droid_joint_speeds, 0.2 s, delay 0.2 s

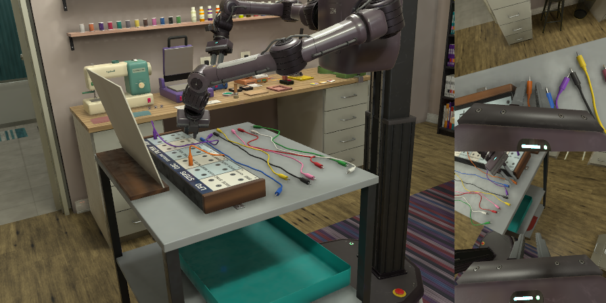R joints 72 95 -64 99 -73 28 -122, 452 -432 207, 32 45 -83, 70 -71 -11, 22. L joints 73 -1 -86 35 -53 16 -152, 626 -115 25, 7 -62 -78, -99 6 -14, 20. Torso joints 785. Base. Camera 817 1404 491, -20 -92 -33, -97 23 -6

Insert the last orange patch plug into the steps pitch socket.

[0.00, 0.00, 0.00, 0.00, 0.00, 0.00, 0.00, 0.80, -0.01, 0.01, 0.00, 0.01, 0.00, 0.00, 0.00, 0.82, 0.000, 0.000, 0.000, 0.00]
